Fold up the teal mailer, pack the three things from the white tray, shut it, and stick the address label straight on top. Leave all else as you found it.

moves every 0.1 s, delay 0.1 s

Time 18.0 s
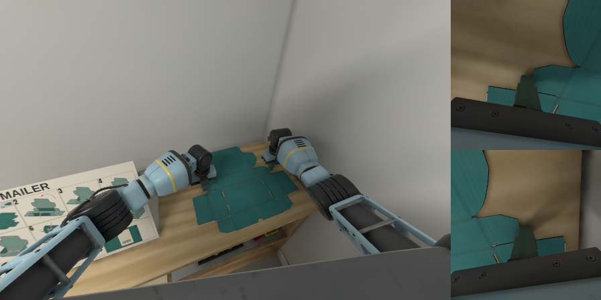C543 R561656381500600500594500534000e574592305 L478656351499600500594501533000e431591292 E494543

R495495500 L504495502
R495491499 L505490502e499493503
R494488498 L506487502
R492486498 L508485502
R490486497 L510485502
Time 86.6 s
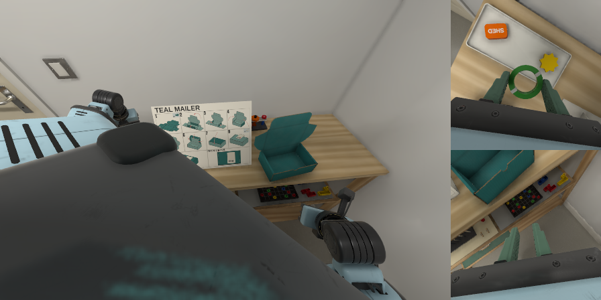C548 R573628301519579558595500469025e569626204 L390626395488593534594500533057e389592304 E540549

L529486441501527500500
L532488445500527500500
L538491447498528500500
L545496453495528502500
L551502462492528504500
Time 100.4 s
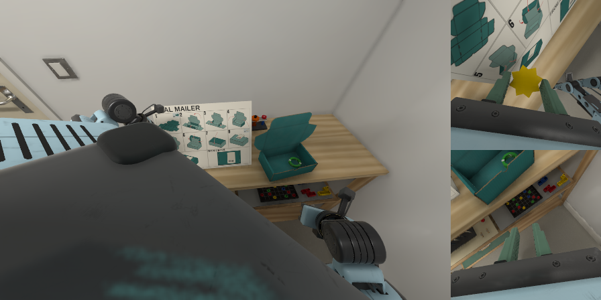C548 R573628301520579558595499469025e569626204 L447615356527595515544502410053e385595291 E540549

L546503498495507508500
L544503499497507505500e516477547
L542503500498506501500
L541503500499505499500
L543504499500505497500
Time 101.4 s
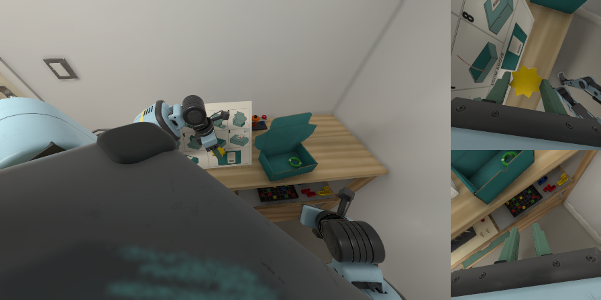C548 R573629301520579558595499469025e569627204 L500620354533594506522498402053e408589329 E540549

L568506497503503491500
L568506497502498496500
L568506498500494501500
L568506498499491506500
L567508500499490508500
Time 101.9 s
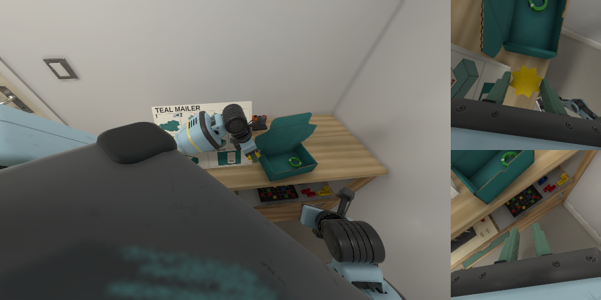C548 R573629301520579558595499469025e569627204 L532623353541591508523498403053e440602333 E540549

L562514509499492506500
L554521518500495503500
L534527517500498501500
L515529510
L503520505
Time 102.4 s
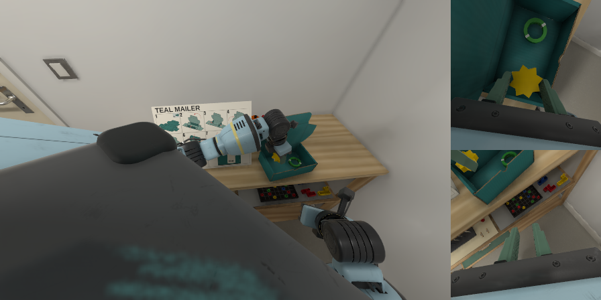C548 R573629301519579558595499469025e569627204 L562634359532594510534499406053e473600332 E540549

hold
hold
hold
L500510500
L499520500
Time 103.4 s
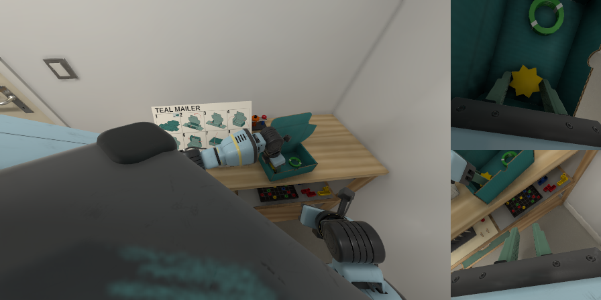C548 R573629301519579558595499469025e569627204 L562652359532594511534499406053e473605327 E540549

hold
L499502500
hold
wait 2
L499485500
L499467499
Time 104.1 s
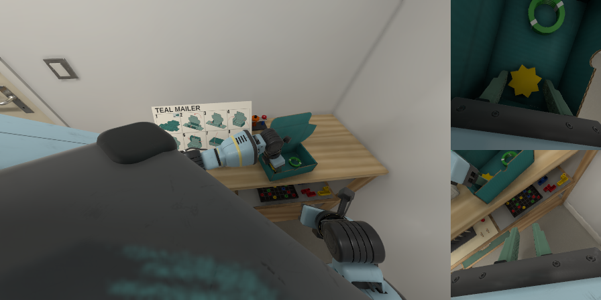C548 R573629301519579558595499469025e569627204 L562653359532594511534499406064e473605327 E540549

L497448497
L490443492
L473452487500501500500
L455466484500504500500
L441479489499510500500
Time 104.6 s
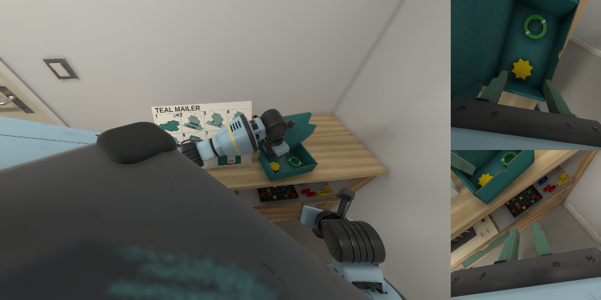C548 R573629301519579558595500469025e569626204 L559631357533594511534499406064e468601332 E540549

L436486497499514500500
L434490502499514501500
L434491504499511501500
L433491503498505502500
L432491502498497504500
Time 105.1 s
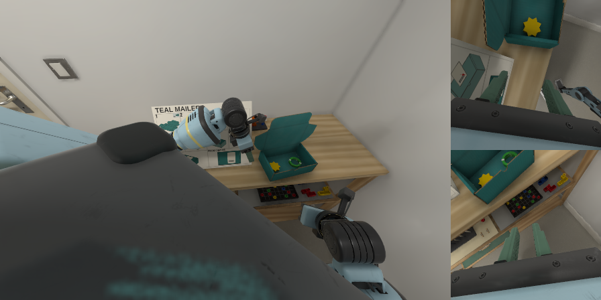C548 R573629301519579558595500469025e569627204 L527621353534594505515499401064e437599335 E540549

L433491502497489506500
L435491501497483506509
L441492501497482506500
L447493501497484506500
L451494501498485506500
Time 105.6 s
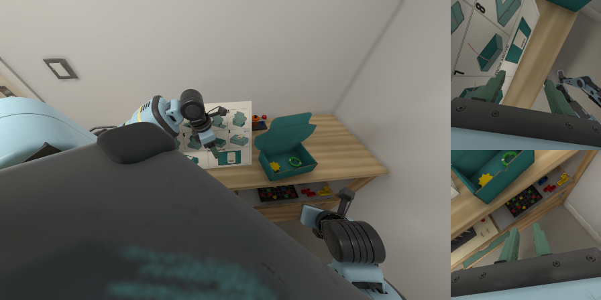C548 R573629301519579558595500469025e569627204 L492616354526597505530497405071e406586329 E540549

L455494500499486505500e470485480
L457495500498486504500e479505475
L456496501499486503500e484517470
L452496504501485501500e486524463
L447497506504483500500e487528455
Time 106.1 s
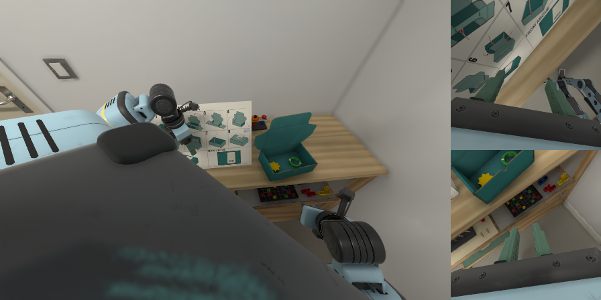C548 R573628301519579558595500469025e569627204 L465612354515598508556498417073e391581317 E540549

L441500509508482497500e486527445
L437501513512481493500e483517436
L435503518517480490500e490521429
L436504521520480488500e504528431
L436508523520480488500e516531443
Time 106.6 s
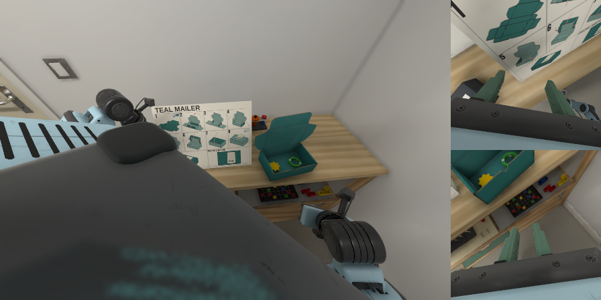C548 R573628301519579558595499469025e569626204 L438611360518595527578502438073e384594287 E540549

L437508525518479489500
L440511529513476492500
L444513532507474494500
L446515537501473496500
L449516539495472497500
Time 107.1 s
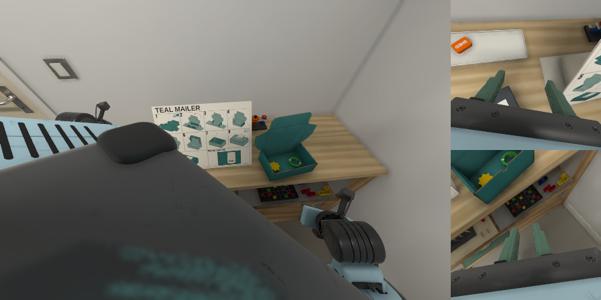C548 R573628301519579558595500469025e569627204 L402614376515577562598499478073e391605271 E540549

L450516541491470498500
L452516541490470499500
L454516540490471499500
L458515537490474499500
L463515533491477500500
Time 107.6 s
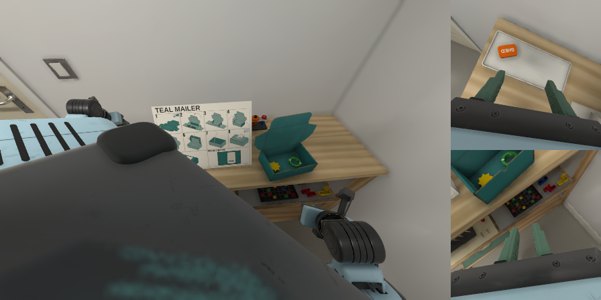C548 R573628301519579558595499469025e569627204 L375622397488585552595495531073e390599295 E540549

L470516526493481500500
L475518521494483500500
L479519519495486500500
L485523513496490500500
L494528505
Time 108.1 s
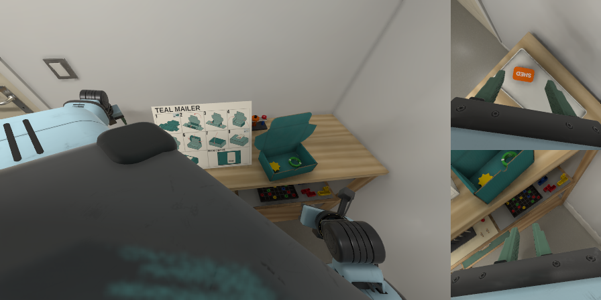C548 R573628301519579558595499469025e569627204 L359630412474590534579500562073e395586319 E540549

L500523500
hold
hold
hold
hold
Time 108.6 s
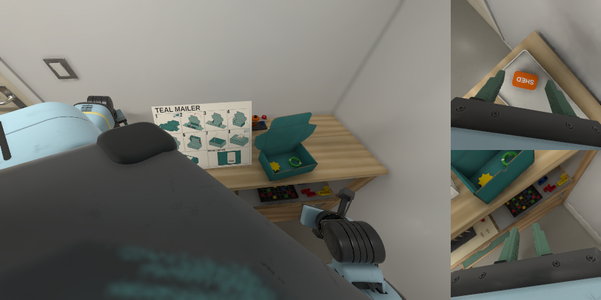C548 R573628301519579558595499469025e569627204 L357638413473591531576501565073e398585323 E540549

hold
L501508500
L502516500
L503524500
L502526501
L501522500
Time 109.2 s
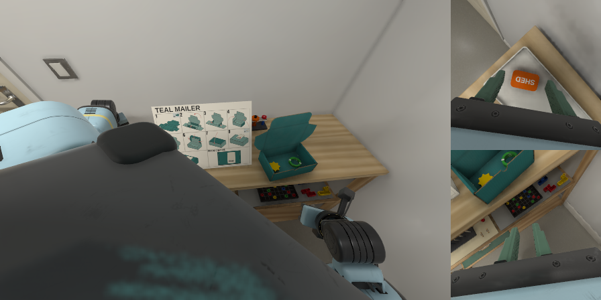C548 R573628301519579558595499469025e569627204 L357644413473591531576501565073e400587324 E540549

L501514500
L501507500
hold
hold
L500502499500500500496
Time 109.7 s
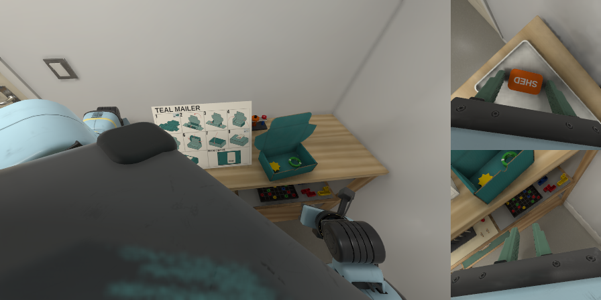C548 R573628301519579558595499469025e569627204 L358650413473591532576501565073e403587326 E540549

hold
L500501499500500500496
hold
L500501500499500500496
hold
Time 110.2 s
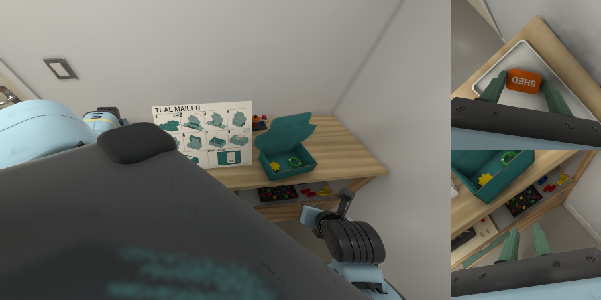C548 R573629301519579558595499469025e569627204 L358650413473591532576500565065e402588325 E540549

L499501500500500501496
hold
L499502500500500500496
L500502500
hold
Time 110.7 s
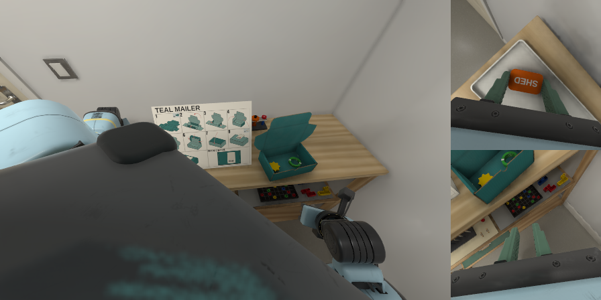C548 R573629301519579558595500469025e569627204 L357650413472591532576500565056e402588325 E540549

hold
L499485500499500500496
L500467499
L504452496501504500500
L511450489501508500500
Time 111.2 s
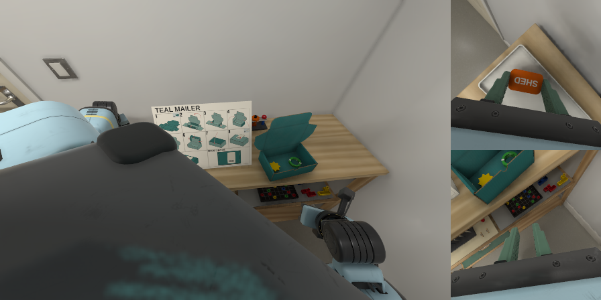C548 R573628301519579558595499469025e569627204 L358641412473591532577501564055e400587323 E540549

L520459481500512499500
L529475474500517499500
L535485469500521499500
L542486463500526499500
L547484459500529499500
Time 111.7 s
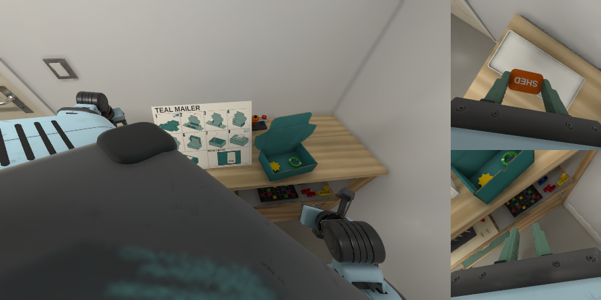C548 R573629301519579558595499469025e569627204 L373625399483591539592500538055e390593305 E540549

L549485456500530499500
L550485456501530499500
L551485457501530499500
L551485458500530499500
L554487460498531499500
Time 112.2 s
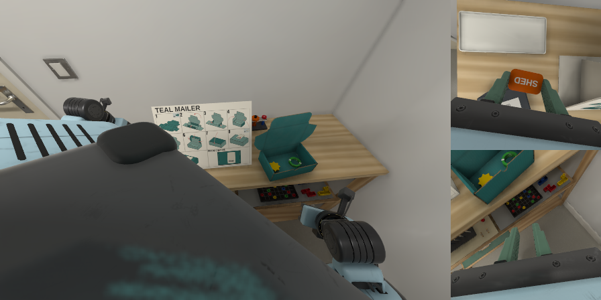C548 R573628301519579558595499469025e569627204 L399617376506590543599501485055e388600284 E540549

L557489464497531501500
L561493471495531503500
L564495479494531505500e487478522
L567500486492531506500e484466540
L569503491491529507500e492464556
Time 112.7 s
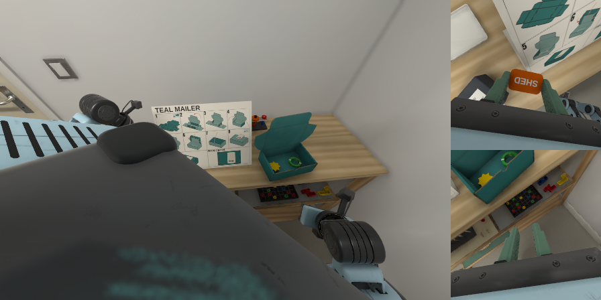C548 R573628301519579558595499469025e569626204 L431613359520594527575503434055e384596283 E540549

L570505493492527506500e506471564
L570504495494526504500e514470565
L562505497497522500500e516470555
L554503499499517496500e514469543
L550504498500514494500e514469537
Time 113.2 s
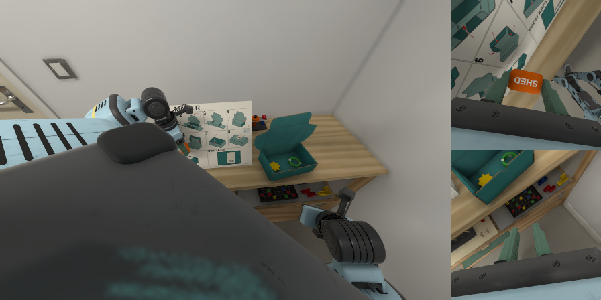C548 R573628301520579558595499469025e569626204 L462615356518598508541500409055e387578313 E540549

L547503500501512492500
L544504501502510490500e516496520
L544503501502509488500e519525509
L553506499502511487500e531545507
L563507499503512486500
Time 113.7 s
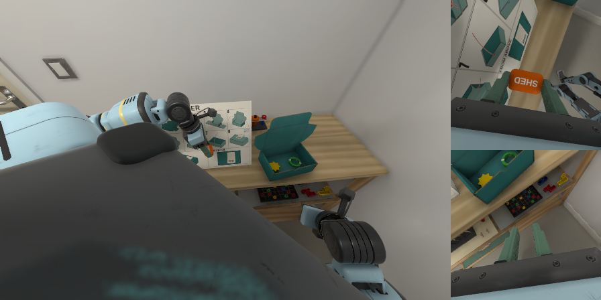C548 R573628301520579558595499469025e569627204 L489618355536593503519496402055e396573327 E540549

L570507499503510487500
L570506499502507490500
L569506499502501495500
L569507499501496499500
L569507499501492503500
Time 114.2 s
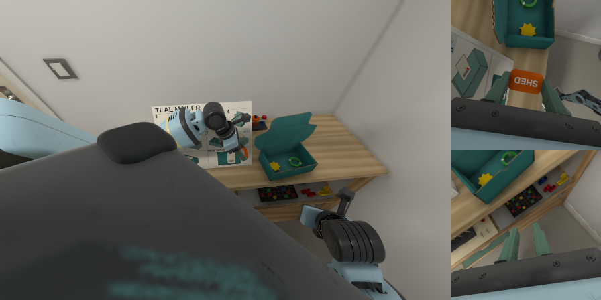C548 R573629301520579558595499469025e569627204 L522622354551586501506498400055e423596332 E540549

L569506500500489506500
L568507503500488507500
L566509507500489507500
L561513514500493504500
L556517521
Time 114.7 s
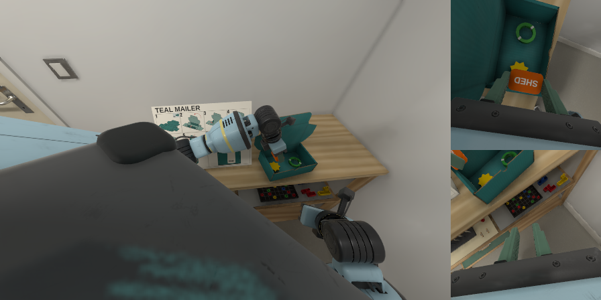C548 R573629301520579558595499469025e569627204 L562626356541591509524499403055e465600334 E540549

L538524519
L518529512501499500500
L504523506
L499510503500499500500
hold
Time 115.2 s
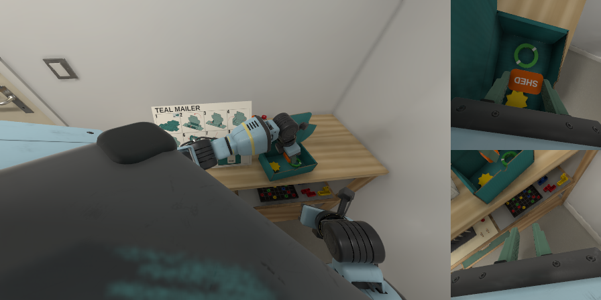C548 R573629301519579558595499469025e569627204 L576637362541591510525500403055e482597330 E540549

hold
hold
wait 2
L499501501
hold
hold
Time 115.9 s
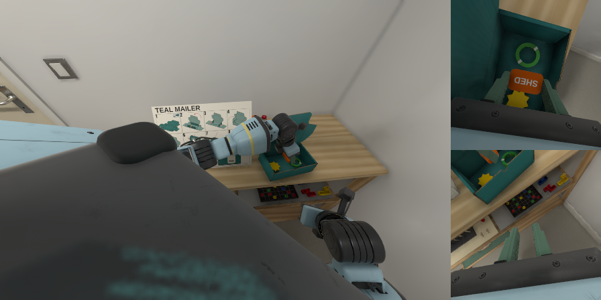C548 R573629301519579558595499469025e569627204 L576637363541591510526500403055e482597330 E540549

hold
L500509500
L500520501
L499529501
L499532502500501500500
L500527501
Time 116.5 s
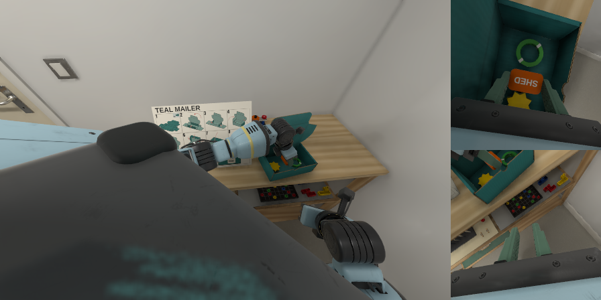C548 R573629301519579558595499469025e569627204 L575645363540591510526499403055e482599329 E540549

L500517500500500500511
L500508500
hold
hold
hold
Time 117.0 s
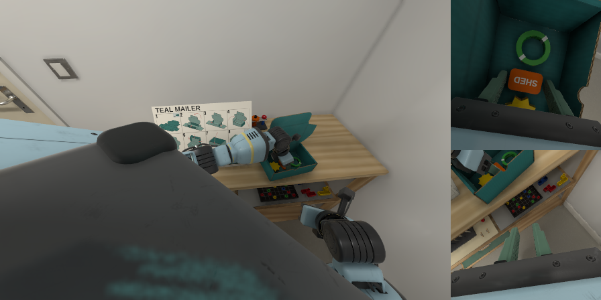C548 R573629301519579558595499469025e569627204 L576653364541591510525500403066e483600327 E540549

hold
R512494504498493499506 L500485499
R524487508496484499500 L500467498
R536481511494477498500 L501448497
R543479513493472498500 L496442492500501500460
R546476514492470497500 L482446483500504499460
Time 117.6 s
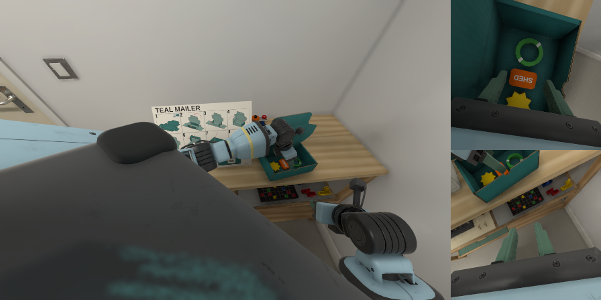C548 R582624304509582557599496489031e580622208 L575641362541591510525499403066e482598329 E540549

R546475514492469497500 L467458473499509497467
R544475514493470498500 L455473467498517495500
R545475514493470498500 L451479466498523494500
R544476514493471498500 L459486471499521495500
R542478514493472497500 L471490479499515496500
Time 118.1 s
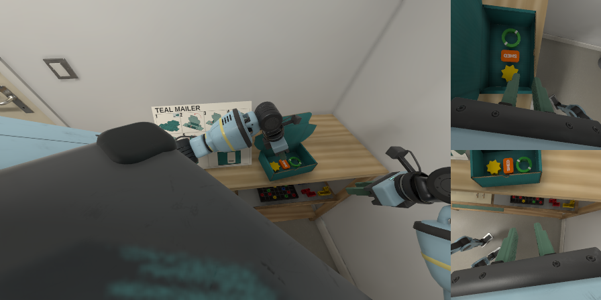C548 R607611311485589542589494544031e603600222 L558620349548588500503498400024e463600334 E540549

R536482512494476497500 L484495488499509498500
R532484510495480498500
R528486509496482498500
R525488507496484498500
R520490506497487498500
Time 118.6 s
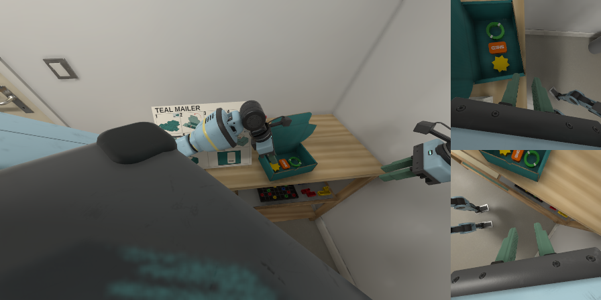C548 R626601318474594523562498578031e610573238 L550617343550586492488498401024e454601335 E540549

R516492506498490499500
R513494503498493499500
R507498501499496499500
hold
hold
